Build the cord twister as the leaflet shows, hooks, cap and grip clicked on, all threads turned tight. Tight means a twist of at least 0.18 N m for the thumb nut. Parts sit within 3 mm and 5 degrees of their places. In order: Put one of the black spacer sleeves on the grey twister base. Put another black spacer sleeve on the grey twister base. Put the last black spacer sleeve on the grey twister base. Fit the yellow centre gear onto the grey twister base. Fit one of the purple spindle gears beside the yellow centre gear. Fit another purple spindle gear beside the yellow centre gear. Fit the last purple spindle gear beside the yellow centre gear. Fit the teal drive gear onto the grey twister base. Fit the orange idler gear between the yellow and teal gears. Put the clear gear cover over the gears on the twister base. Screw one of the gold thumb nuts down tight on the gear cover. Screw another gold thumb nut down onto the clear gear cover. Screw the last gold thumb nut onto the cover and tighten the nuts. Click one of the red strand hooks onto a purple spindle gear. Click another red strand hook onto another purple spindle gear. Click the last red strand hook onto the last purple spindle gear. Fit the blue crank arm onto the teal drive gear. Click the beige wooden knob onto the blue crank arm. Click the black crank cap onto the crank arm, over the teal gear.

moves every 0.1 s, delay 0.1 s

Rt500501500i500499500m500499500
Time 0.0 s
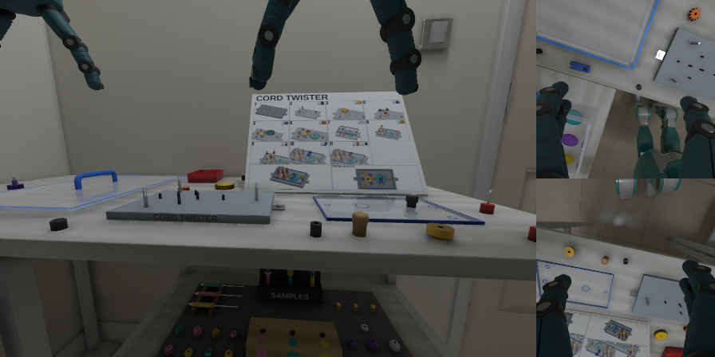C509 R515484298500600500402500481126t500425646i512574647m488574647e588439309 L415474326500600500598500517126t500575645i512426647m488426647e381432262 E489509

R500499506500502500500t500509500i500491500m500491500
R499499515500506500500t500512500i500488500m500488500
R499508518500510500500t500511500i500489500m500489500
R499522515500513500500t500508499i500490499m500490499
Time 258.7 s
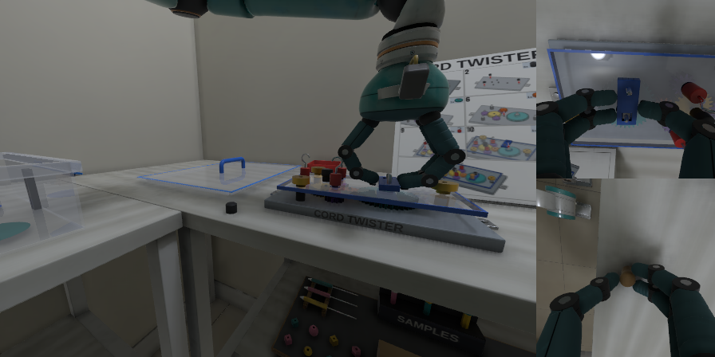C512 R574519270500600500528500596013t500485646i512514647m488515647e626443219 L540515313502600501413501550022t500522629i512483630m488483630e469443333 E528512

R493482507t500504498i500497498m500498499 L487472502500513500500t500499500m500497500
R487473513t500507497i500495498m500496498 L471472505500520500500t500499500i500498500
R481467519t500511495i500493497m500494497 L456477508500526501500
R474467527t500510496 L447486509500529501500
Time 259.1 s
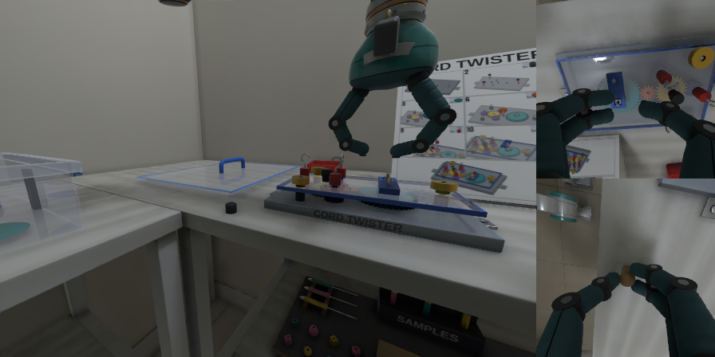C512 R571512273500600500528500596011t500486646i512513647m488514647e624441222 L534505315502600501424501565025t500522629i512480630m488480630e461439334 E528512

R468473532i500492497e477483539 L444494509500529501500
R464482536m500493498e472485544 L443501509499529501500e442504496
R462490539e469491546 L445506509499529501500
R461497540e467496545 L453511508499529502500
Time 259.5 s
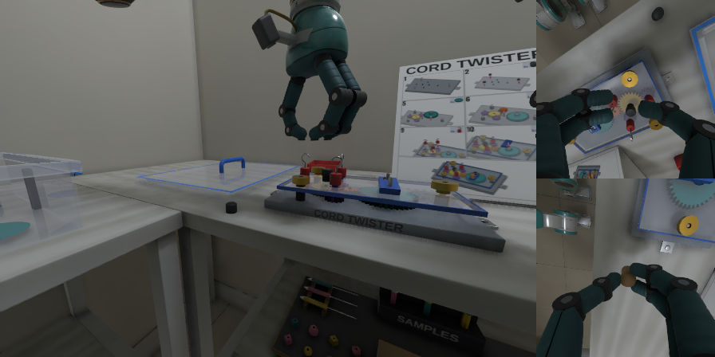C512 R559501286500600499528500596009t500487645i512513647m488513647e615434238 L511501319502600501457500590026t500522629i512479630m488479630e437440334 E528512

R462502538e466501542 L464514506500528502500
R467504534e469502534 L476514504500523501500
R473506527e475504526 L486512502500517501500
R481507519e482504518 L494507501500510501500
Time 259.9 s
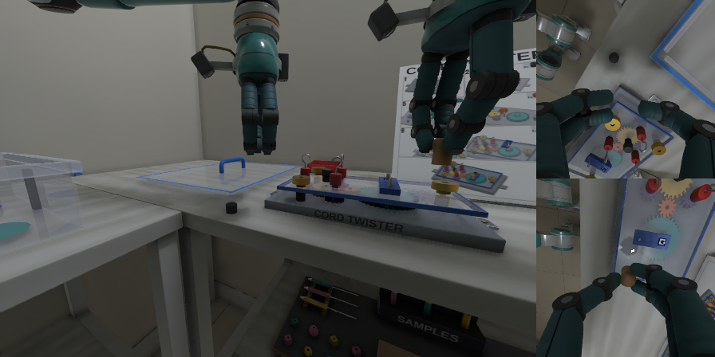C512 R543501302500600499528501596009t500487645i512513647m488513647e601433256 L495507322500600500495500600026t500522629i512479630m488479630e420444331 E528512

R488508512
R495506506 L500500500
hold
hold
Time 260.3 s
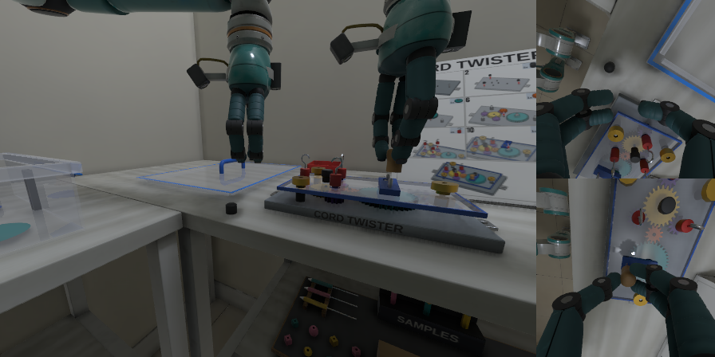C512 R537504308500600499528501596009t500487645i512513647m488513647e595435262 L493509322499600500504500600026t500522629i512479630m488479630e419445330 E528512

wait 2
Li500499501m500499501
Lt500506506i500494506m500494506
Lt500521515i500478515m500478515
Lt500541517i500459516m500459516
